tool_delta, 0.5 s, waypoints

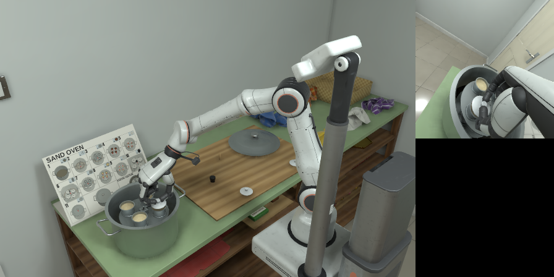R -213 943 1115, -4 100 -2, -87 -5 -48, 4, tips 24 46 154, 26 78 156, 9 64 89, -15 61 80, -31 60 72. Base. Camera 1110, -1 51 86, 100 2 0

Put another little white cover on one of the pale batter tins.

R500500510500500500499t499499500i500500500m500500500r500500500l501499500 B500500500
